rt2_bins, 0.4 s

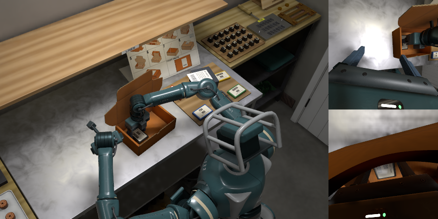R 506 40 19, 0 0 -100, -6 -100 0, 72. L 469 245 171, 38 -37 -85, -33 -91 25, 100. Base. Camera -200 783 1377, 40 -52 -75, -75 -66 7

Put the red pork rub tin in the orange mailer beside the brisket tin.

0 128 127 166 128 128 128 88 128 128 128 128 128 128 23 128 128 128
